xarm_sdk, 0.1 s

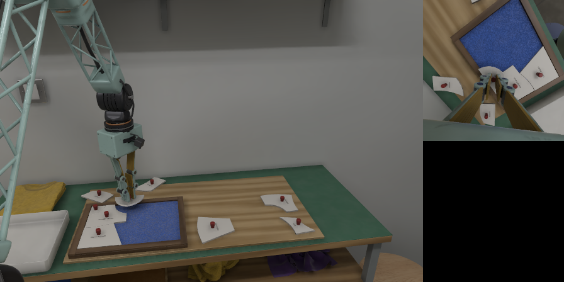R 601 -205 83, -1 -1 -100, -73 68 0, 13. Base. Camera -423 -347 691, 91 -13 -39, -15 -99 -1
arm.set_servo_cartesian([601.4, -205.3, 82.9, -179.9, -0.6, -132.7])
arm.set_gripper_position(62)
base.move(0.0, 0.0, 0.0)

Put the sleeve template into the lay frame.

arm.set_servo_cartesian([601.8, -204.6, 80.5, -180.2, -0.1, -132.6])
arm.set_gripper_position(1)
